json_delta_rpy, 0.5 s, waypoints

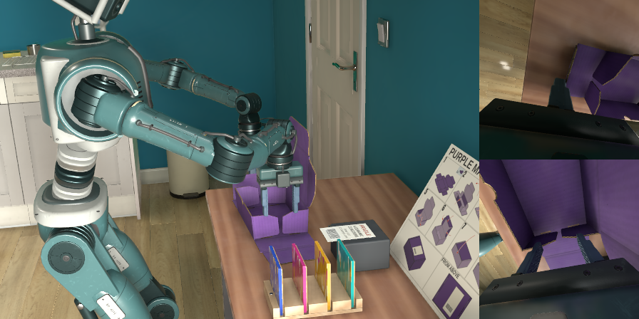R 465 -90 840, -1 1 -100, 100 3 -1, 67. L 447 227 831, 0 -10 -99, 6 -99 10, 0. Base. Camera 152 -1653 1520, 13 94 -32, 99 -15 -5

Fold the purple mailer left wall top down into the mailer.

{"right": {"position": {"x": -3.9, "y": -3.2, "z": -18.0}, "rotation": {"roll": -0.6, "pitch": 1.0, "yaw": 0.1}, "grip": 0.63}, "left": {"position": {"x": 2.0, "y": -20.0, "z": -32.7}, "rotation": {"roll": -6.6, "pitch": -0.5, "yaw": 0.0}}}
